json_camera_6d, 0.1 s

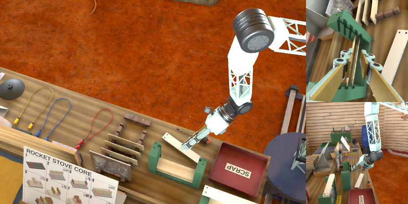R 163 213 1850, -70 62 35, 25 -25 94, 20. Base. Camera 1822, 0 -55 -84
{"arm": {"position": [0.163, 0.213, 1.850], "rotation": [-0.671, -0.741, -0.023, 0.245, -0.251, 0.936], "gripper": 0.020}, "base": [0.000, 0.000, 0.000]}

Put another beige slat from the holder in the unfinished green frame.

{"arm": {"position": [0.150, 0.201, 1.852], "rotation": [-0.654, -0.739, -0.162, 0.223, -0.393, 0.892], "gripper": 0.020}, "base": [0.000, 0.000, 0.000]}
